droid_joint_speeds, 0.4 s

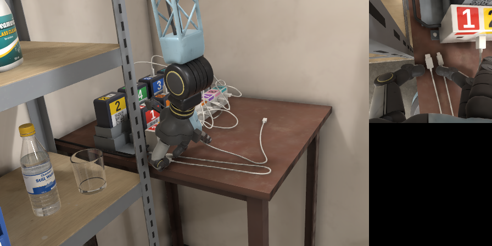R joints -12 76 -3 108 32 -28 83, 662 21 10, 38 -23 -90, -25 -96 13, 24, tips 0 -25 158, 30 122 159, 0 22 160, -30 125 157. Torso joints 822. Base. Camera 191 822 484, 43 -82 -37, -90 -43 -9

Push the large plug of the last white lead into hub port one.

[0.00, 0.01, 0.00, -0.01, 0.00, 0.00, 0.00, 0.84, 0.000, 0.000, 0.000, 0.000, 0.000, 0.000, 0.000, 0.000, 0.000, 0.000, 0.000, 0.000, -0.001, 0.000, 0.000, 0.000]
